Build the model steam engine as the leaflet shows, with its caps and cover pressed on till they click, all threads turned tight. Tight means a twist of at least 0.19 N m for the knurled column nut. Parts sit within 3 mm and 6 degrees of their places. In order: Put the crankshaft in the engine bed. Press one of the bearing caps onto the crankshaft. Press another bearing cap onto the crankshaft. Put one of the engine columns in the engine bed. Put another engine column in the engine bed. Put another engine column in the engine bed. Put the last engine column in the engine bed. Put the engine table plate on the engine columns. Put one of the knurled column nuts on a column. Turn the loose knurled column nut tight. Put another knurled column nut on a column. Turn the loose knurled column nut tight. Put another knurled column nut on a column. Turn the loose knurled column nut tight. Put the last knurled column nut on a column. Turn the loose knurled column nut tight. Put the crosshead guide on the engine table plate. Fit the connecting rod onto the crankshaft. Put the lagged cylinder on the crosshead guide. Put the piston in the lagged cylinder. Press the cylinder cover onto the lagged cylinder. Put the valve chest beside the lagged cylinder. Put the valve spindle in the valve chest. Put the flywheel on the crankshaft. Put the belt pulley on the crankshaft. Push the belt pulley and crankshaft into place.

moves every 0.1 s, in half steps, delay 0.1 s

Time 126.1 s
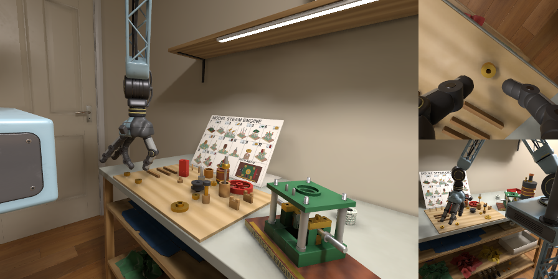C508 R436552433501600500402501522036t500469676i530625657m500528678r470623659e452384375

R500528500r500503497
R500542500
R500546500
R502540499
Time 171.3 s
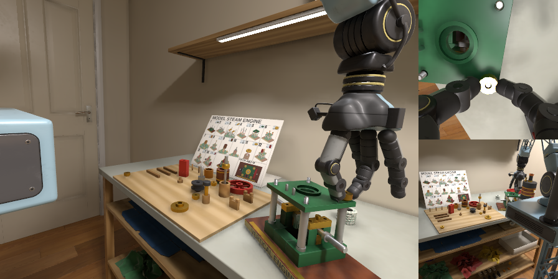C508 R566533341500600500595500530017t500478675i530599674m500519677r470600674e493376324

R501500502500580500500
R501500502500586500500
R501500502499588498500
R501500502499590498500
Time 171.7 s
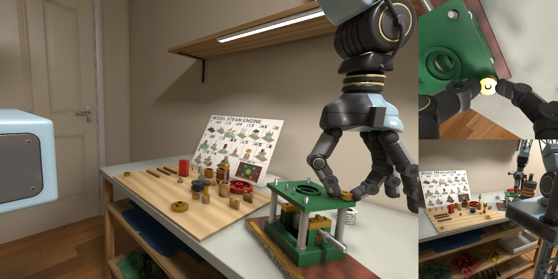C508 R566533342499600500596501473016t500479674i530596676m500518677r470595676e491377331

R502502499500588500500
R502502499500562500500
R502502499500528500500
hold
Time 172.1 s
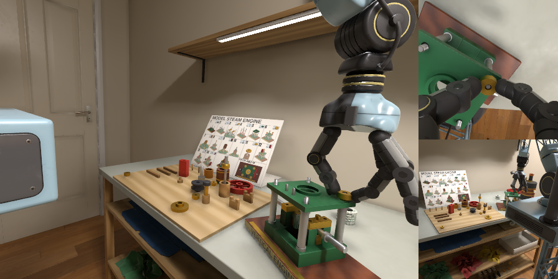C508 R566533342500600500570500428016t500479674i530596676m500519677r470595676e488378338

hold
R499502498498534501500
R499502498498564501500
R500502500497550499500
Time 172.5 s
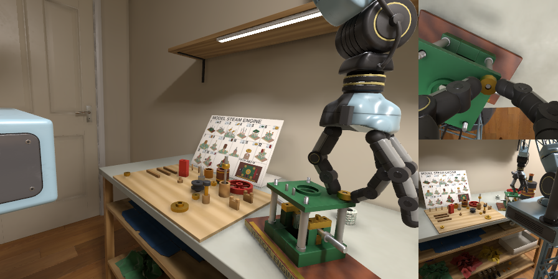C508 R566533342499600500557501418016t500479674i530596676m500519677r470595676e488378339

R499502498499520498500
hold
hold
R499502498498536501500
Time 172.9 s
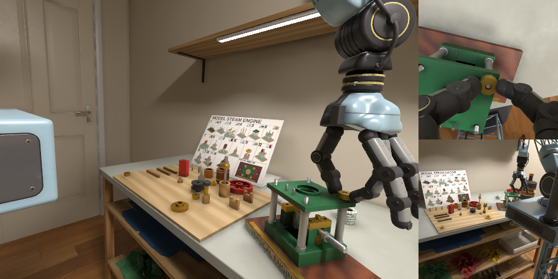C508 R566533342500600501544500410016t500480674i530596676m500519677r470595676e487379342

R499502498498566501500
R499504498498552501500
R499504498t500533483i500499501m500447464
hold
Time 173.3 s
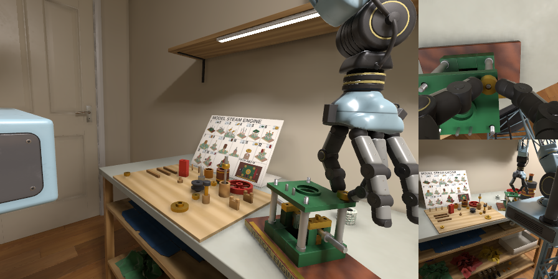C508 R567532341500600500514500401005t500486671i530596676m500515676r470595676e486380346

Rt500526486i500499500m500456469
Rm500456470
Rt500517492i500508496m500467480r500508496
Rt500499501i500520489m500492496r500519490
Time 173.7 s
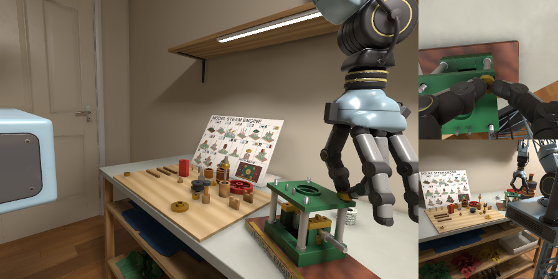C508 R567531341500600500514500401004t500486671i530595676m500513675r470595676e485380346

Rt500486504i500522487m500512502r500522486
Rt500483505i500522485m500515503r500520486
Rt500480506m500517504r500511491
Rt500478506m500509502r500510492
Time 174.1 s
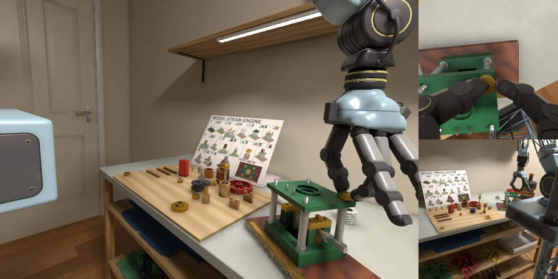C508 R567531341500600500513500401017t500484671i530620661m500524677r470617663e485380346

Rt500476506m500502500r500505496
Rt500475507m500499500
R500500500t500494502r500501499
R499490498t500500501m500499500r500501499
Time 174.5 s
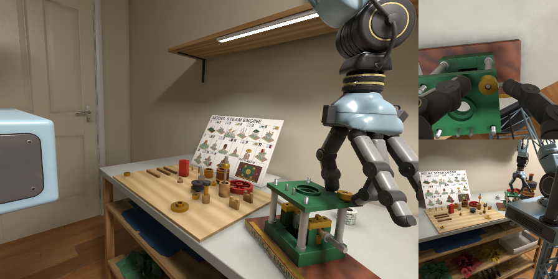C508 R566533341500600500513500401042t500464677i530624657m500529678r470624658e486380346

Rt500506499
R499496503t500507499
Rt500505499
R500500500
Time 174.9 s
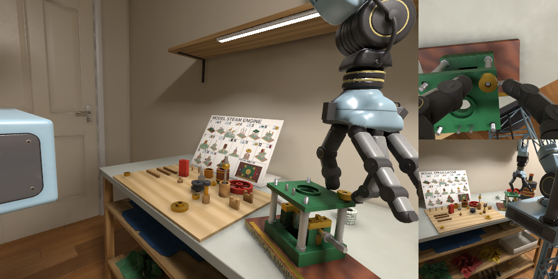C508 R566531342500600500514500401037t500468677i530624657m500528678r470625657e485380346

R499496498t500501499
R500484500
R497470503500498500500
R482464515500488500500
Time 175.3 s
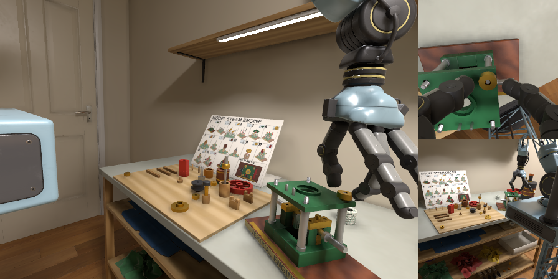C508 R566529341500600500514500401035t500470676i530624657m500528678r470625657e484379346

R461464529500478500500
R435470549500470500500
R412478563500464500500
R398488572500462500500
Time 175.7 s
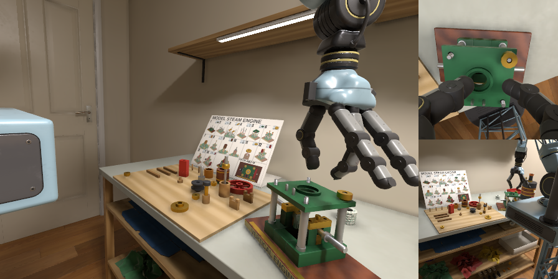C508 R556522349500600500531500405035t500470676i530624657m500528678r470625657e475373344

R395494574501462502500
R391500577501462502500
R393502576501462502500
R391504577501462502500
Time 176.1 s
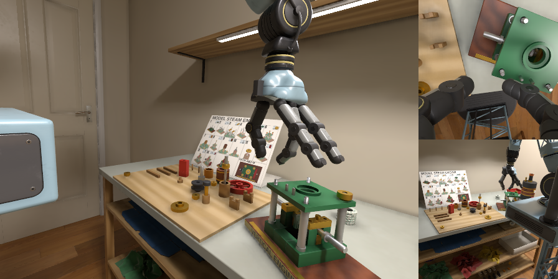C508 R533521365500600500557500418035t500470676i530624657m500528678r470625657e461366342

R393506576500462500500
R393508576501462502500
R393510576501462502500
R395510575501460502500
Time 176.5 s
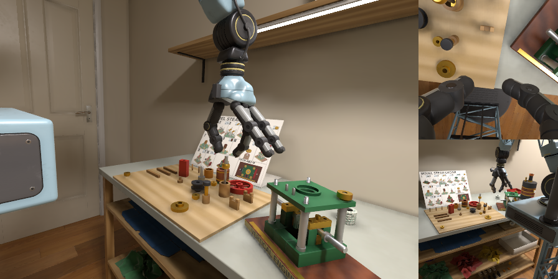C508 R510522382500600500578500437035t500470676i530624657m500528678r470625657e450363343

R393512576501458502500
R396512577501456502500
R396512577501452502500
R397512579503450501500
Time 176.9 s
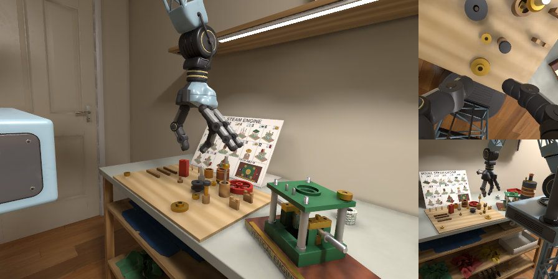C508 R488525398500600499594500465035t500470676i530624657m500528678r470625657e442363346

R397514579503450501500
R397516579501448502500
R397518579501446502500
R398518579501444502500
